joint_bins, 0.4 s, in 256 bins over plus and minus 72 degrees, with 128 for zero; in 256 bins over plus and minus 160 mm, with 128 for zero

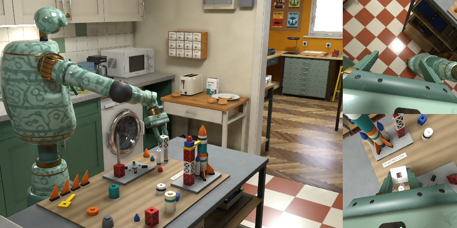R joints 73 45 -94 92 86 -110 -18, 494 -352 171, 15 -48 -87, -96 -28 -1, 35. L joints -53 48 58 132 109 -88 0, 264 443 271, 43 -25 -87, -51 -86 0, 110. Torso joints 462. Base. Camera -161 -1854 759, 41 87 -27, 91 -42 0

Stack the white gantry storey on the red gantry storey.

150 138 115 151 178 98 197 58 128 128 128 128 128 128 128 255 128 128 128 128
